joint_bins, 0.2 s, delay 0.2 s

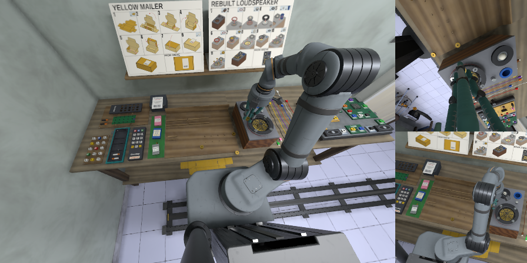R joints 67 -63 15 114 -16 60 -127, 430 -166 1026, 0 0 -100, 96 29 0, 22. Torso joints 794. Base. Camera 8 162 1613, 52 -5 -85, -10 -100 0

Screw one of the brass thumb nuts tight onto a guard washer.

128 136 139 118 128 128 113 29 128 128 128 128
